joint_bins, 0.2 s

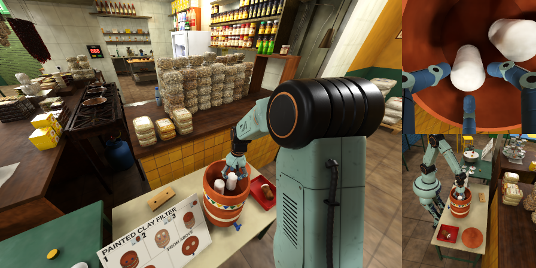R joints 20 17 114 3 43 -53, 402 -145 319, -1 0 -100, 86 52 0, 55, tips 0 -36 146, 31 18 147, -31 18 146. Torso joints 300. Base. Camera 52 177 889, 76 -31 -58, -38 -92 0

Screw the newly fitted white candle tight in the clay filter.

128 128 129 128 126 45 100 128 128 128 128 128 128 128 128 128 128 128 128 128
